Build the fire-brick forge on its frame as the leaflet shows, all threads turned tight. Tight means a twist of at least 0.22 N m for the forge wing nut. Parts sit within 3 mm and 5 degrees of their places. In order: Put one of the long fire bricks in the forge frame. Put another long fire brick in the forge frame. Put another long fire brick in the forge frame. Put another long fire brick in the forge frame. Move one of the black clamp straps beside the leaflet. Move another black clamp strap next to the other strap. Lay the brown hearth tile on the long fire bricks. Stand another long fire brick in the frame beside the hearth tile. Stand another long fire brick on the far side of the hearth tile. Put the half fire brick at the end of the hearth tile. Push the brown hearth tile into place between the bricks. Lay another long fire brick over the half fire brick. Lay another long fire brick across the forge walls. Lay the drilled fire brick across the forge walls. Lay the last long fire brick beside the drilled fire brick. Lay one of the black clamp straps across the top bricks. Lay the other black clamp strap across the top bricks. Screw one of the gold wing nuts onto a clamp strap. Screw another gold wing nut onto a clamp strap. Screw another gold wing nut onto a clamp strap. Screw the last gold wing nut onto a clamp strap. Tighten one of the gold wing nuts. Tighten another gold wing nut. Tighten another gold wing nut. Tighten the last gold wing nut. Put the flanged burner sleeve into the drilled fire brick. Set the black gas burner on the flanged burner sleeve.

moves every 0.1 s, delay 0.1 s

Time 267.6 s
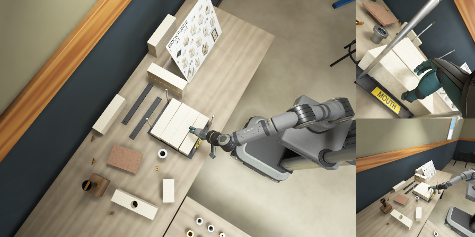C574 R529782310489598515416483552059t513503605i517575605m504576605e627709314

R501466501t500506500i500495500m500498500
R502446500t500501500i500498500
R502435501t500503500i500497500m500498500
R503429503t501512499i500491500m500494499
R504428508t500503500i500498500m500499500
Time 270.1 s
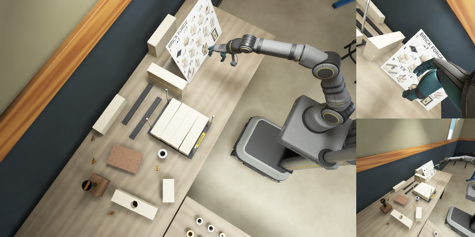C574 R554749406499600501415498552052t513508605i517571605m504572605e649691359

R506515526
hold
hold
hold
hold
R501500500
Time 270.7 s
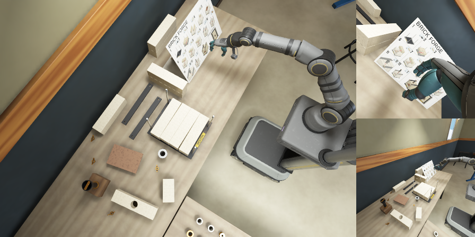C574 R556753415499600500415500552052t513508605i517571605m504572605e648696366

hold
B501502500
B504507500
B509514500
B515522500
B520529500
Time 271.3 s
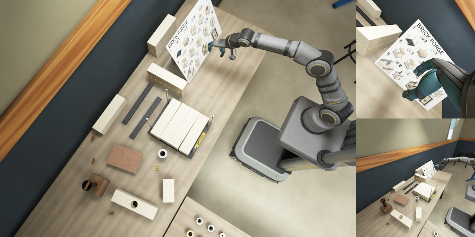C574 R553753413499600500415499552052t513508605i517571605m504572605e646696364

B524536500
B528542500
B531547500
B534552500
B537556500
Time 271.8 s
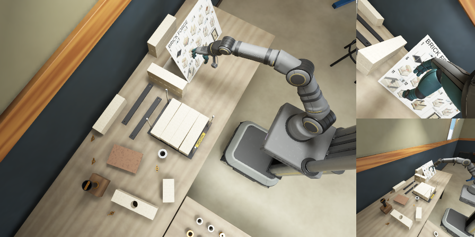C574 R530753402499600500415499552052t513508605i517571605m504572605e625696354

B539559500
R499500500 B540561500
B541562500
B541562501
B540560501
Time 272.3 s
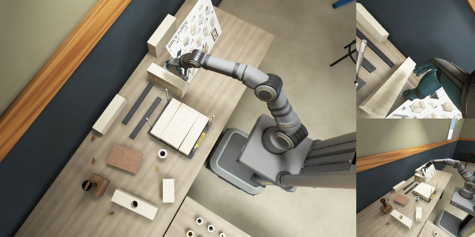C574 R497753386499600500415499552052t513508605i517571605m504572605e592696339

B539558500
B537555500
B534552500
B531547500
B528542500
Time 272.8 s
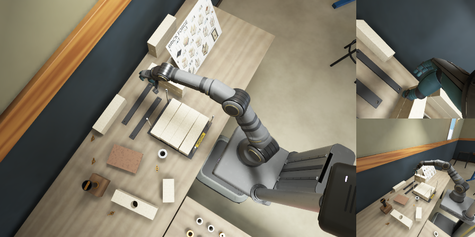C574 R465754371500600500415500552052t513508605i517571605m504572605e560696324

B524535500
B519529500
B514521500
B509514500
hold
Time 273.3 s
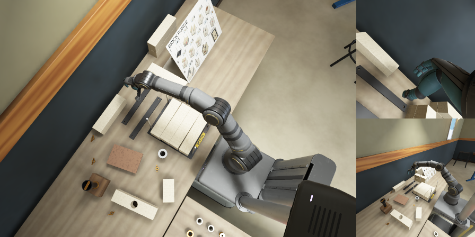C574 R448754363500600500415500552052t513508605i517571605m504572605e541696315

hold
hold
hold
hold
hold
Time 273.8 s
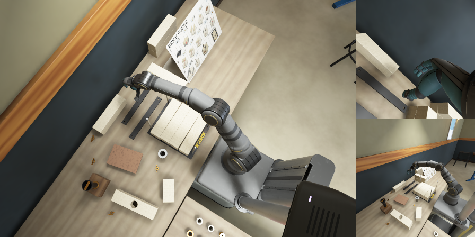C574 R448753363499600500415500552052t513508605i517571605m504572605e540696314

hold
R500515500
R499531499
R498549498
R497559497
R497565497
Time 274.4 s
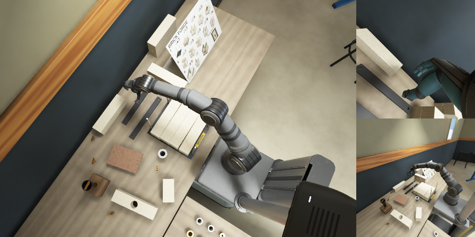C574 R447763362499600500415500552052t513508605i517571605m504572605e539698315

R498568497
R498567497
R498565497
R499556498
R500545499
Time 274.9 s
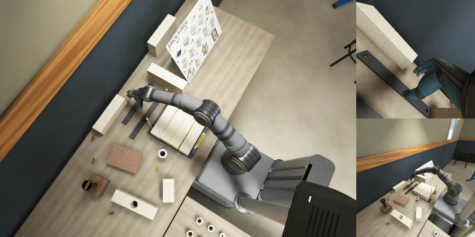C574 R446790361500600500415500552052t513507605i517571605m504572605e533707317

R500528500
hold
hold
hold
hold
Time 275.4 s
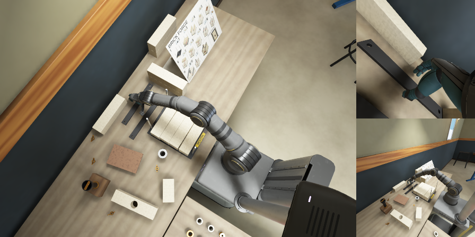C574 R446799361499600500415500552052t513507605i517571605m504572605e530714317

R501507500t500502500i500497500m500497500
R501513501t500504500i500495500m500495500
R501515501t500505500i500495500
R500511501t500504500i500495500m499495500
Rt500504500i500495500m499495500
R500502500t500504500i500495500m500495500
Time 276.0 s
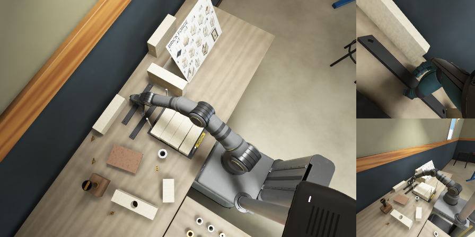C574 R446803361499600500415500552043t513511605i517567605m504568605e529716318

Rt500504500i500495500m500495500
Rt500504500i500495500m500495500
Rt500505500i500498500m500495500
Rt500505500i501500500m500499500
Rt500506500i500501500
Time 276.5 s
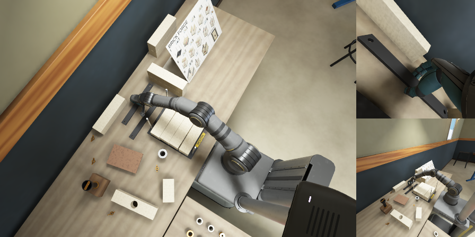C574 R446803361499600500415499552032t513516605i517560606m503560606e529716318

Rt500506500
Rt500507500
Rt500507500
Rt500507499
Rt500506498i500496499m500497499
Rt501514496i500490498m500494498
Rt502522492i500485496m500491497
Rt502524491i500485496m500491497
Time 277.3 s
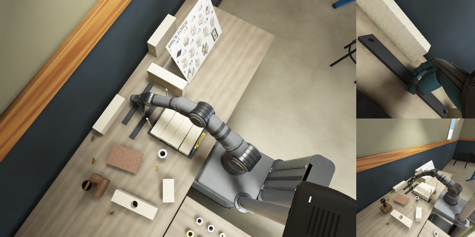C574 R446803361500600500415500552027t513522605i517561605m503561606e529716318

hold
R500495501t502523492m501491497
R500485501
R500469501
R500449501
R501432500
R500424499
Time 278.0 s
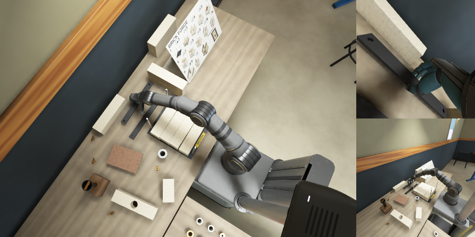C574 R446797361500600500415500552025t513523605i518560605m504560605e530712317

R501420500
R501421500
R504421501
R509422503
R519426507
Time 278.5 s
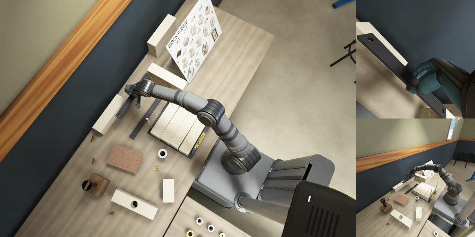C574 R446768361499600500415500552025t513523605i518560605m504560605e537699314

R530431511
R542439515e535473498
R551448519
R559459522
R564468524
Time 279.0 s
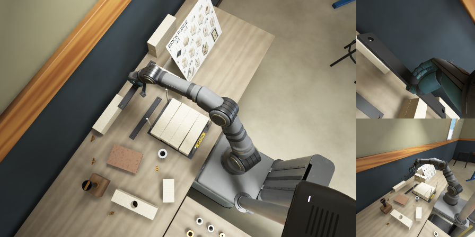C574 R458742366499600500415499552025t513523605i518560605m504560605e548689312

R568476525
R570482526
R571488527
R571492527
R571496527
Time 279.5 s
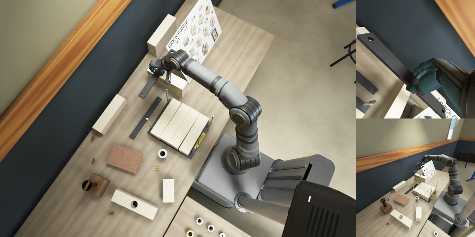C574 R484733375499600500415499552024t513523605i518560605m504560605e564680309

R571499527
R570503526
R570507526
R569511526t503523492i499485496
R568517526
